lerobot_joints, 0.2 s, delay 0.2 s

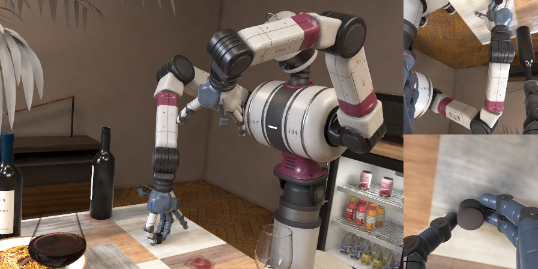R joints 124 4 33 93 -59 -39 -138, 559 -75 18, 0 0 -100, -94 -34 0, 28, tips 0 -24 145, 23 20 147, 0 22 147, -23 102 129. L joints 154 8 7 70 28 -95 148, 569 128 398, -37 -61 -70, 85 -52 0, 126, tips 0 76 145, 23 -74 147, 0 -74 147, -23 -74 147. Torso joints 148. Camera 1202 914 540, -60 -78 -17, -80 59 10
{"right_j1.pos": 124.1, "right_j2.pos": 4.0, "right_j3.pos": 33.4, "right_j4.pos": 92.6, "right_j5.pos": -58.7, "right_j6.pos": -38.7, "right_j7.pos": -137.7, "right_grip.pos": 22, "right_thumb_x.pos": 0.0, "right_thumb_y.pos": -23.7, "right_thumb_z.pos": 145.3, "right_index_x.pos": 23.0, "right_index_y.pos": 19.8, "right_index_z.pos": 146.7, "right_middle_x.pos": 0.0, "right_middle_y.pos": 22.1, "right_middle_z.pos": 147.0, "right_ring_x.pos": -23.0, "right_ring_y.pos": 102.3, "right_ring_z.pos": 129.3, "left_j1.pos": 153.7, "left_j2.pos": 7.9, "left_j3.pos": 7.0, "left_j4.pos": 70.0, "left_j5.pos": 28.2, "left_j6.pos": -95.3, "left_j7.pos": 147.6, "left_grip.pos": 100, "left_thumb_x.pos": 0.0, "left_thumb_y.pos": 75.7, "left_thumb_z.pos": 144.9, "left_index_x.pos": 23.0, "left_index_y.pos": -74.1, "left_index_z.pos": 146.5, "left_middle_x.pos": 0.0, "left_middle_y.pos": -74.1, "left_middle_z.pos": 146.5, "left_ring_x.pos": -23.0, "left_ring_y.pos": -74.1, "left_ring_z.pos": 146.5, "t1.pos": 148.1}

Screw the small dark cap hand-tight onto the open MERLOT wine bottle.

{"right_j1.pos": 127.8, "right_j2.pos": 4.0, "right_j3.pos": 33.6, "right_j4.pos": 95.3, "right_j5.pos": -58.9, "right_j6.pos": -39.0, "right_j7.pos": -136.5, "right_grip.pos": 22, "right_thumb_x.pos": 0.0, "right_thumb_y.pos": -24.7, "right_thumb_z.pos": 145.3, "right_index_x.pos": 23.0, "right_index_y.pos": 12.0, "right_index_z.pos": 146.7, "right_middle_x.pos": 0.0, "right_middle_y.pos": 21.3, "right_middle_z.pos": 146.9, "right_ring_x.pos": -23.0, "right_ring_y.pos": 102.2, "right_ring_z.pos": 129.4, "left_j1.pos": 153.8, "left_j2.pos": 7.9, "left_j3.pos": 7.0, "left_j4.pos": 70.2, "left_j5.pos": 28.3, "left_j6.pos": -95.1, "left_j7.pos": 147.6, "left_grip.pos": 96, "left_thumb_x.pos": 0.0, "left_thumb_y.pos": 70.7, "left_thumb_z.pos": 144.9, "left_index_x.pos": 23.0, "left_index_y.pos": -68.2, "left_index_z.pos": 146.7, "left_middle_x.pos": 0.0, "left_middle_y.pos": -68.2, "left_middle_z.pos": 146.7, "left_ring_x.pos": -23.0, "left_ring_y.pos": -68.2, "left_ring_z.pos": 146.7, "t1.pos": 148.1}
